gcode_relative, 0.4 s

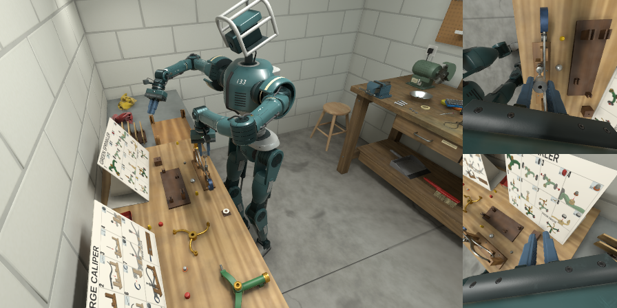R 421 -342 277, 60 35 -72, 49 -87 -1, 13. L 335 47 181, 0 -1 -100, 85 -52 1, 24. Base. Camera 822 936 896, -48 -66 -58, -80 60 -2

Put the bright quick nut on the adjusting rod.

T2 G91 G1 X-0.2 Y-0.8 Z-31.8 A0.0 B0.0 C0.0 S0.3
